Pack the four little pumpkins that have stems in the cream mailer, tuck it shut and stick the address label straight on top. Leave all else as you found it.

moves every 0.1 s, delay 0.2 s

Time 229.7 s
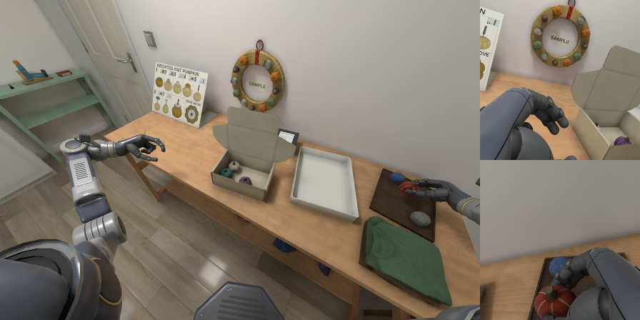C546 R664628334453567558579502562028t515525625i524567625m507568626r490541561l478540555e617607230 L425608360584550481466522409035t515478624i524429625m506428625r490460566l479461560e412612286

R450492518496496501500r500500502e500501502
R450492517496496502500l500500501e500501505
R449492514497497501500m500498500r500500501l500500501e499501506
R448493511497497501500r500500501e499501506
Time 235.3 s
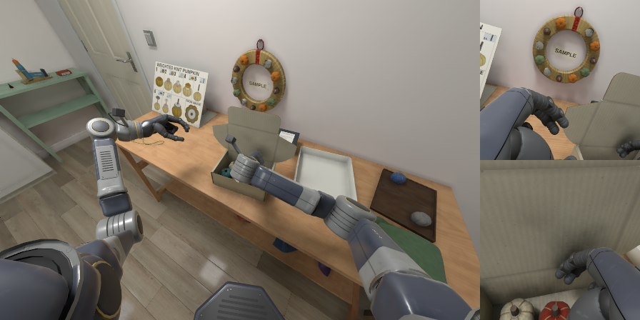C546 R510626364466583544579500562067t515506624i523588626m507588625r490541566l478539559e574604292 L451593373585553494480521404035t515478624i524429625m506428625r490460566l479461560e422616289

R516490482501485493500 L529482511500495501500
R517496482501484492500 L529483511500494501500
R516498482501484492500 L529484512500494501500
R515498481501484492500e528497485 L528483512500495500500
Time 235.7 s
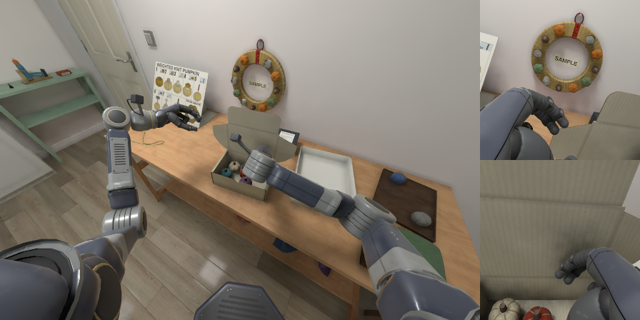C546 R515619358466586539565492575067t515506624i523588626m507588625r490541566l478539559e583601291 L463586379584554501487521403035t515478624i524429625m506428625r490460566l479461560e424614293

R515499481501484492500e530495483 L528483512500495500500
R516498482501484492500e529495482 L528483512500495501500
R516498482501484492500e528495481 L526484511501495501500
R516498482501484493500e527493480 L523486510500496501500
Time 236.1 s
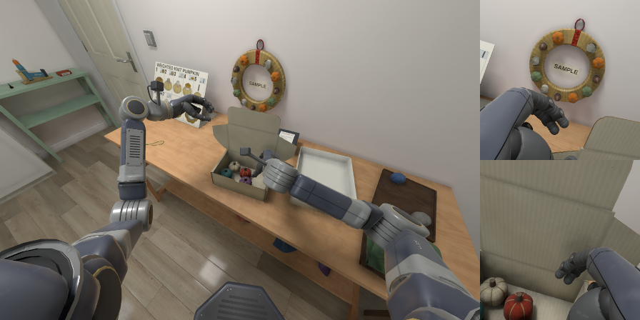C546 R522619350469589532543483589067t515506624i523588626m507588625r490541566l478539559e596601284 L476579385583555507495520402035t515478624i524429625m506428625r490460566l479461560e428611298

R515498482501485493500e526491479 L521488508500496501500
R514498482501485492500 L518489506
R513498483501486493500 L513491504500498500500
R511499486501489495500 L509494504500498500500
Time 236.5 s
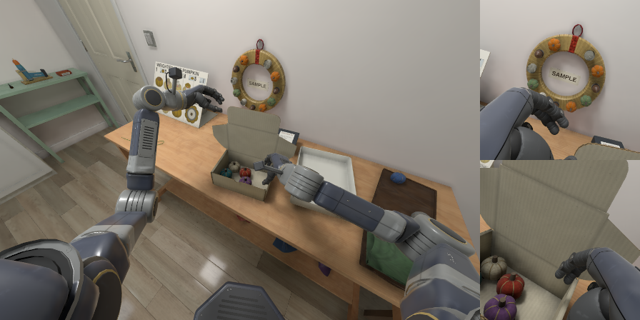C546 R529618343472592527519478596067t515506624i523588626m507588625r490541566l478539559e607598275 L485573389582556512500521402035t515478624i524429625m506428625r490460566l479461560e431607303

R506499492500494497500 L505497502
hold
hold
R500499499500500500500
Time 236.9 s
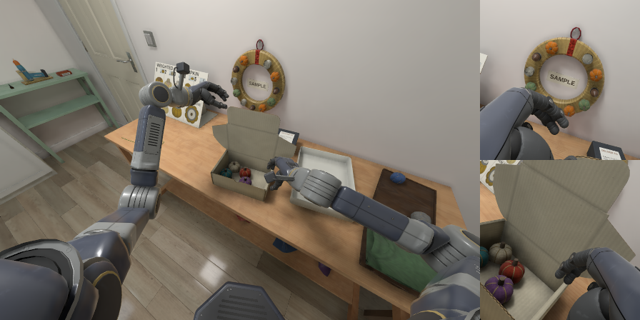C546 R532618338475594524504477597067t515506624i523588626m507588625r490541566l478539559e614594268 L489571391582556514502521402035t515478624i524429625m506428625r490460566l479461560e433605305

R500499499
hold
hold
L500499498
R499500500
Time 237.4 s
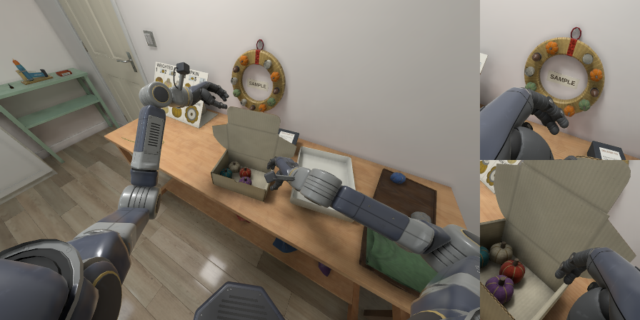C546 R532618338475594524504477597067t515506624i523588626m507588625r490541566l478539559e614594268 L489571391582556514502521402035t515478624i524429625m506428625r490460566l479461560e433605305

hold
hold
hold
B499502498
B497510492
